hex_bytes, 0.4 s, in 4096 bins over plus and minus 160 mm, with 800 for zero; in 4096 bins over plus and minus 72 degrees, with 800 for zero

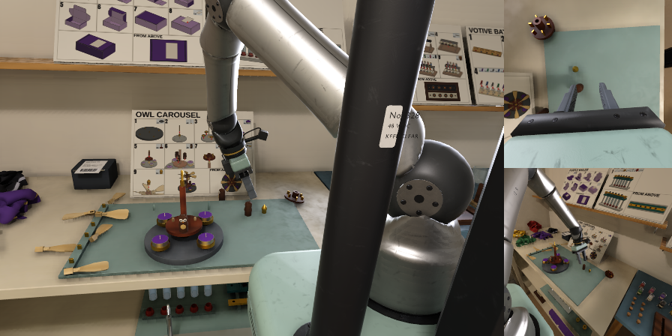R 12 391 824, 37 93 6, 18 0 -98, 42. Camera 1295, 1 36 93, 100 -4 0

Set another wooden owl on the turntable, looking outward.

7AE6DD8F97B67FD8B99D6
